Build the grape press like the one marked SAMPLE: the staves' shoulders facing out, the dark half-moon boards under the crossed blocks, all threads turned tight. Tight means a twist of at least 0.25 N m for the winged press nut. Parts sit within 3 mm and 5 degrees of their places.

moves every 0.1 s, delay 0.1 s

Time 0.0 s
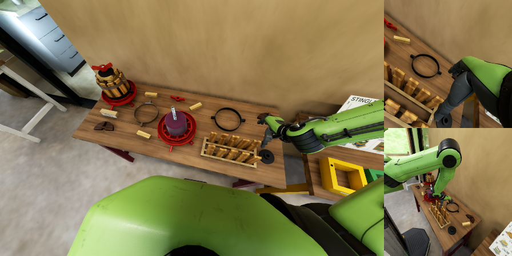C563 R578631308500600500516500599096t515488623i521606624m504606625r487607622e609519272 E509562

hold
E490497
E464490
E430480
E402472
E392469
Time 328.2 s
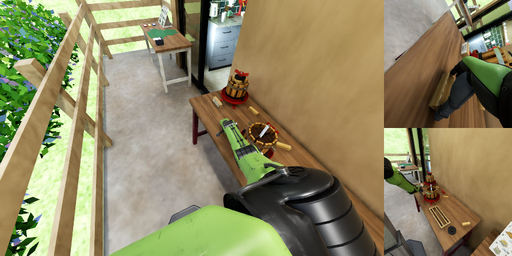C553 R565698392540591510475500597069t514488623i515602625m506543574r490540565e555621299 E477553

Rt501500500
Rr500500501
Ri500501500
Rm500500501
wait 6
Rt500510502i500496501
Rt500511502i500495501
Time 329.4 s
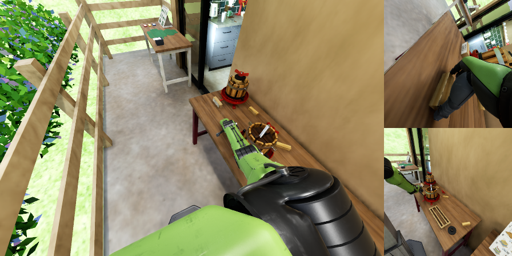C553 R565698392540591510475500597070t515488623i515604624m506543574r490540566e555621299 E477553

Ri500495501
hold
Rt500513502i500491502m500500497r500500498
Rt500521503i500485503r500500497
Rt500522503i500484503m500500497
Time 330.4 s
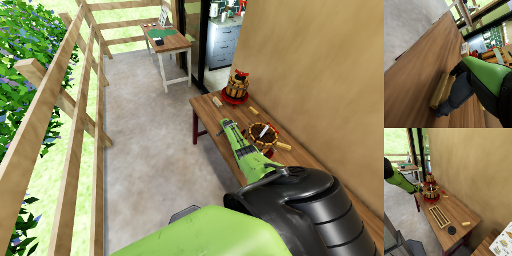C553 R565698393540591511475500597062t515493624i515598626m506543568r490540561e555621299 E477553

R500494500m500500497r500501497
R500487500500500499500
R500481500501501499500m500500497r500501498
R501478500
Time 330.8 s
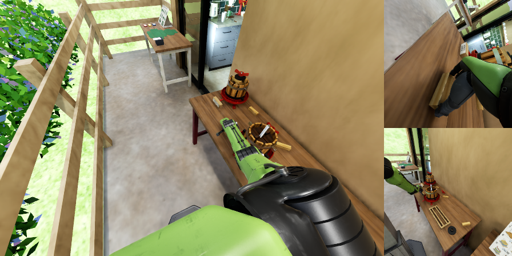C553 R565694392541591510476500597062t515494624i515598626m506543565r490541558e558622296 E477553

R505475502500505500500t500521502m500501498r500501499
R509472504500509501500
R514468505500513503500
R517465505500516504500
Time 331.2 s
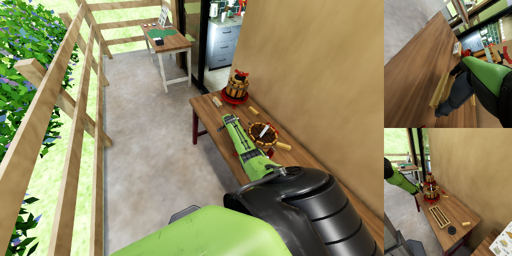C553 R568684393540591507484499599062t515494624i515598626m506544563r490542556e562621296 E477553

R519463503501518504500
R519462502501518504500
R519464499501518504500
R518465498502519504500
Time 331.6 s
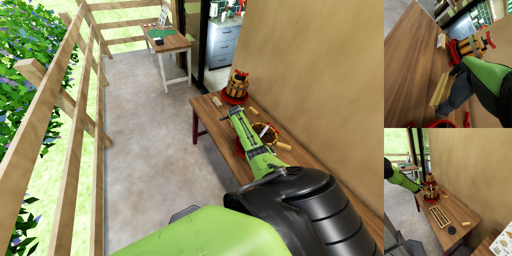C553 R575669394535593499509498600062t515494624i515598626m506544563r490542556e568617298 E477553

R518466495502519503500
R517467494501518503500
R518469491501518502500
R517471489501519502500
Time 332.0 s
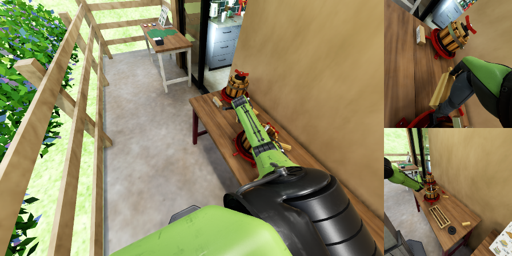C553 R582656392530595492535497594062t515494624i515598626m506544563r490542556e573613299 E477553

R517474486501519502500
R518476485501519501500
R518481482500519500500
R518484479499519500500
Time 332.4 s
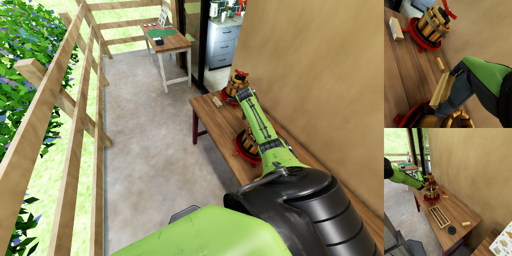C553 R589645386525596487559496580062t515494624i515598626m506544563r490542556e578609300 E477553

R517489476497519499500
R517493474496518498500
R516498471495518498500
R515503469495518498500
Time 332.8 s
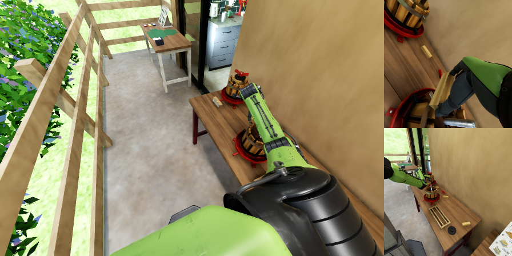C553 R596642376521595477578497562062t515494624i515598626m506544563r490542556e582607299 E477553

R512507470494516498500
R510509472494514498500
R507509477494511498500
R505508483496508498500
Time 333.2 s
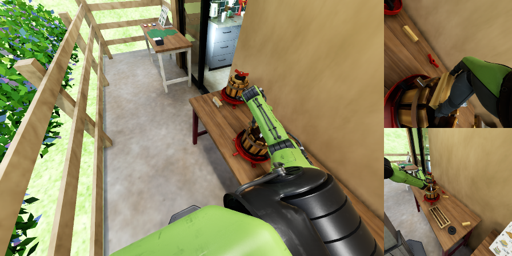C553 R600645364518592466590499544062t515494624i515598626m506544563r490542556e584608296 E477553

R503505490498504499500
hold
R500499500499500500500
hold
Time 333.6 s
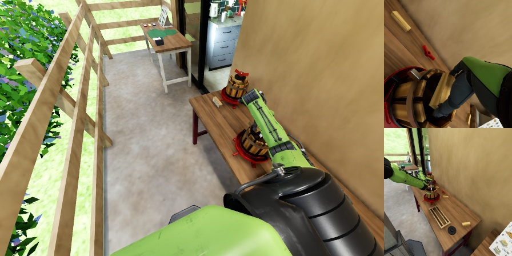C553 R601646360517591462592499539062t515494624i515598626m506544563r490542556e584608296 E477553

hold
R499506499502500500500
R500511499504501499500
R500515498503501500500
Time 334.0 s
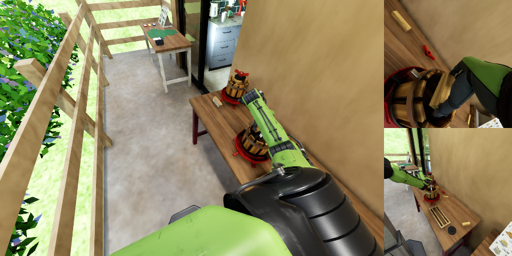C553 R601648360517591463592499539062t515494624i515598626m506544563r490542556e584609295 E477553

R500515499
R500515500501500501500
R500513500t500516502i501489502r500501499
R500508500t500505501i500496501r500500499
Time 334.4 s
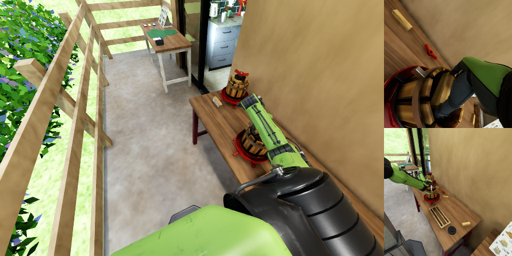C553 R601654360516592465593498538062t515494624i515598626m506544563r490542556e583611293 E477553

Rt500499500i500501500r500499500
Rt500498500i500502499r500499501
R499501500500500500500t500498500i500503499r500500501
hold
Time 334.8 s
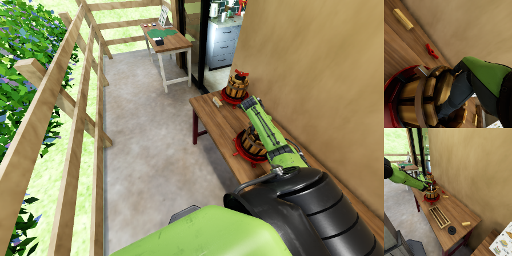C553 R602655360516593466592498538066t515491624i515599626m506544563r490542556e583611293 E477553

hold
R500500500i500503499
Ri500503499
hold
Ri500504499
hold
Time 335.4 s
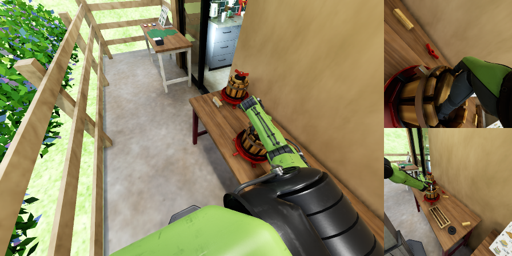C553 R601655360516593466592498538067t514490624i515600626m506544563r490542557e583611293 E477553

Rt501501500i500502499
Ri500499500
Ri500498501
Ri500498501
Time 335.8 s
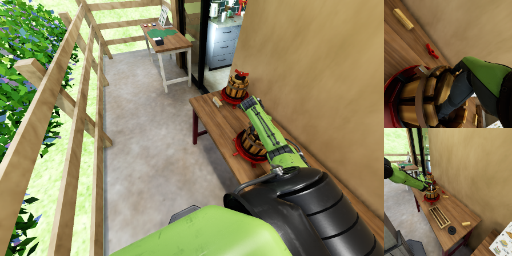C553 R601655360516593466592499538067t515491624i515601625m506544563r490542557e583611293 E477553

hold
hold
hold
R500491500500500499500
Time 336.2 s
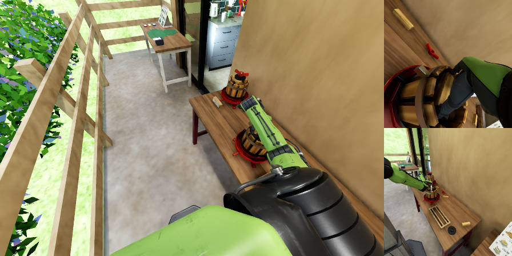C553 R601655360516593466592498538066t515491624i515600625m506544563r490542557e583611293 E477553

R499482500
R499477501499500498500t500498500i500501500m500500502r500499502
R499480500i500502499m500500506r500499505
R500488500t500499500i500503499r500498506
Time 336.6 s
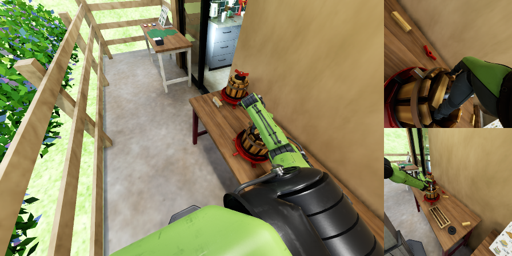C553 R601649360517592465592497538067t515490623i515600626m506544564r490542558e584609294 E477553

Rt500501500m500500506r500499506
Rm500500505r500499504
Rm500499505r500500503
R500499500501500500500i500503499
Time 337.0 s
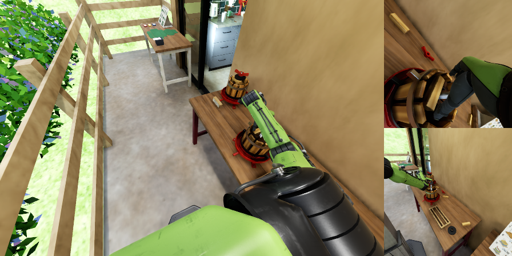C553 R601647360518592465592497538067t515490624i515601625m506544572r490540565e585608294 E477553

R504497503503501499500
R510495507506501498500
R516493511510501496500
R520492513513500495500
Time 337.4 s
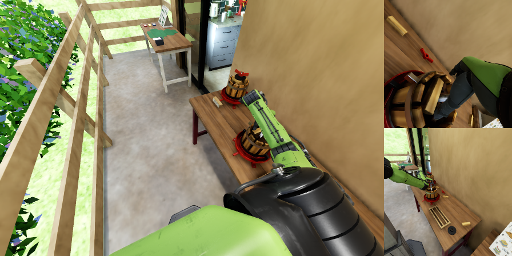C553 R604645362519593470593493537067t515490623i515602625m506543574r490540566e587607294 E477553

R526491514516500494500
R531491514518500493500t500499500i501503499
R535491513519500493500t500498500i501504499
R537492512519500493500i500504499
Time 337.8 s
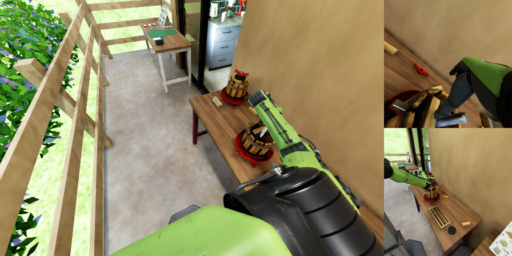C553 R616642369528596492591476533068t515489623i515602625m506543574r490540566e594602290 E477553

R540496509519499493500
R542501506518497494500
R543511499518495496500
R544520492517494498500
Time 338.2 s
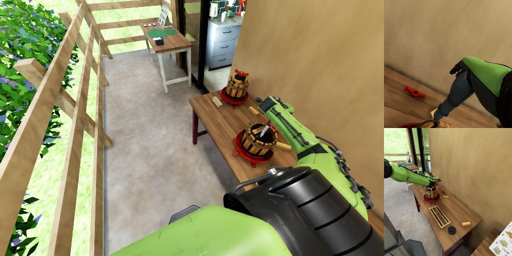C553 R633641373536592517588461527071t515488623i515606624m506543574r490540566e604595283 E477553

R542530482514493502500
R538534474510492505500
R531536467506493507500
R526535463502494509500
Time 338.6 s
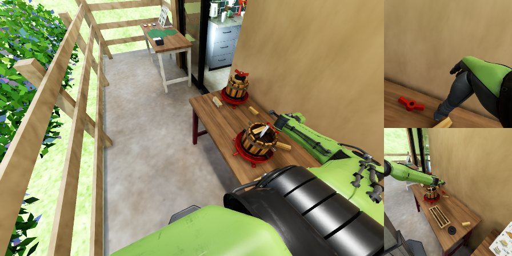C553 R649653366530588536587459529071t515488623i515606624m506543574r490540566e612587274 E477553

R522534459500495510500
R519532457498496510500
R517530454497498510500
R516527451496499511500
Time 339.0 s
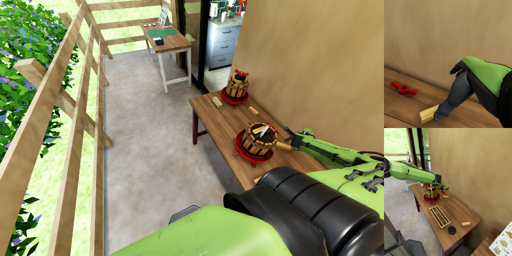C553 R657667349515592537589471535071t515488623i515606624m506543574r490540566e616583267 E477553

R516523449495500511500
R515519447494500511500
R514516446493501510500
R514512446493502510500
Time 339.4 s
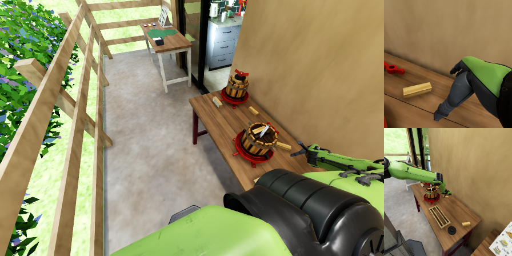C553 R663676328500595531592488536071t515488623i515606624m506543574r490540566e618578261 E477553

R513508449493503510500
R511505454493504509500
R508502463494503506500
R506500474496502504500
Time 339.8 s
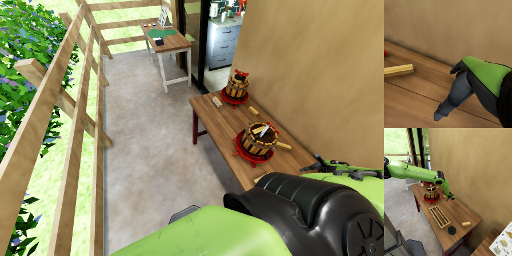C553 R668680308488597522595504532071t515488623i515606624m506543574r490540566e620573259 E477553

R503499486498501502500
hold
R499500499
hold
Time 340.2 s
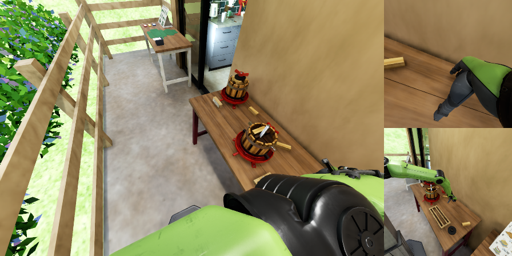C553 R669680303486597520595507531071t515488623i515606624m506543574r490540566e620573257 E477553

hold
B499500496
B496500483
B491500465
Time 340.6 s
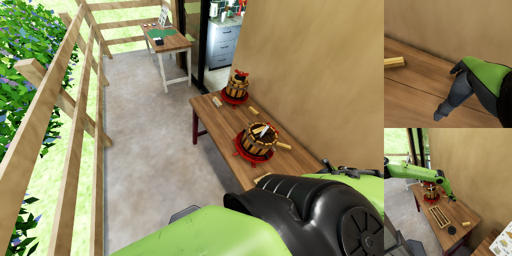C553 R669680303486597519595507531071t515488623i515606624m506543574r490540566e621573256 E477553

R501500497 B487501447
R502500496 B484501435
B483501429
R500500499 B483501430
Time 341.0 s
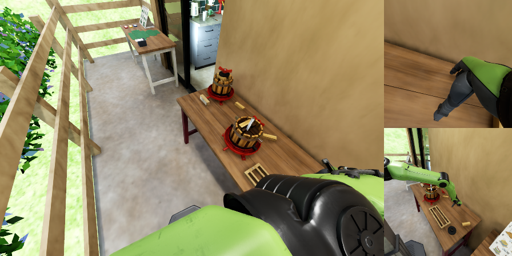C553 R669680302486597519595508531071t515488623i515606624m506543574r490540566e621573253 E477553

B484501434
R499499501 B486501445
B490501461
R499499502 B495500480
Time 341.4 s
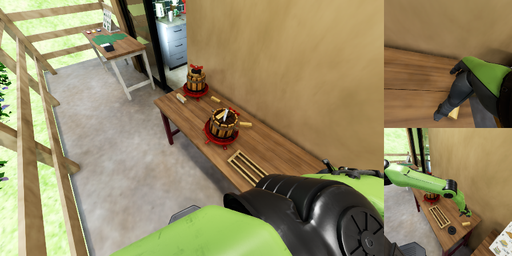C553 R669680303486597520595507531071t515488623i515606624m506543574r490540566e620573256 E477553

hold
R497499504
hold
hold
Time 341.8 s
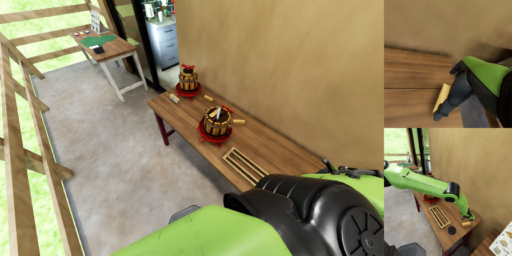C553 R669680303486597519595507531071t515488623i515606624m506543574r490540566e620573257 E477553

hold
hold
hold
hold
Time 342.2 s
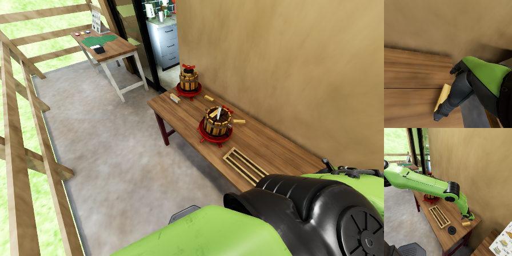C553 R669680303486597519595507531071t515488623i515606624m506543574r490540566e620573258 E477553

R501504498501500499500
R502509496503501498500
R501513495503501497500
R500512496502501497500
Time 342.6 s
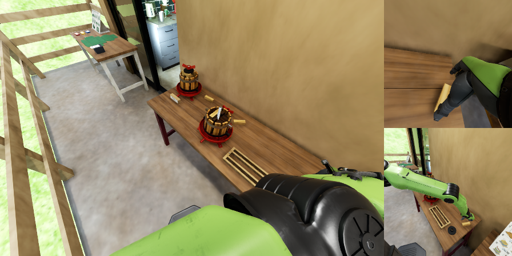C553 R670682302488597522595505530071t515488623i515606624m506543574r490540566e619578254 E477553

R499508498
hold
hold
hold
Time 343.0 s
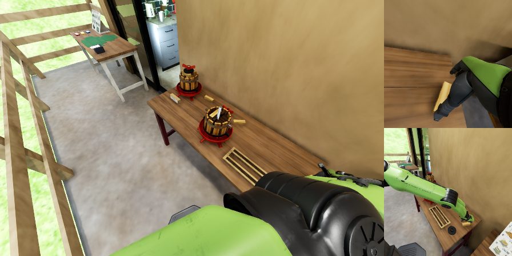C553 R670685301490597523595503530071t515488623i515606624m506543574r490540566e618581252 E477553

hold
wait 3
R500506499501500500500
R499513499502500500500
R499517499503500500500
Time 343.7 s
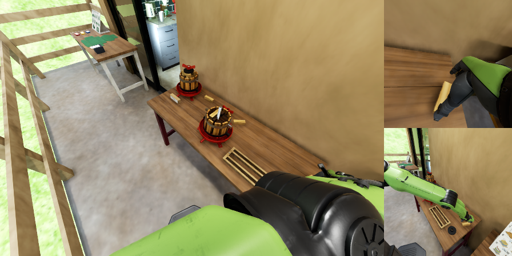C553 R670688301490597524595502530071t515488623i515606624m506543574r490540566e617584251 E477553

R499517500
R499518500502499499500
R499517500502499499500
R500515500
